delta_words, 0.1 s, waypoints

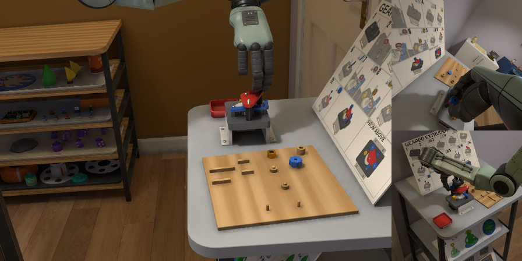R 119 361 938, 0 100 0, 1 0 -100, 23, tips 20 34 149, 31 76 150, 8 76 150, -13 48 80. Camera 483, -3 45 89, 100 7 0

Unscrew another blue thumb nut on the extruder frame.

R tipaway 0 close 21t502522493i498488496m499488495r500500496
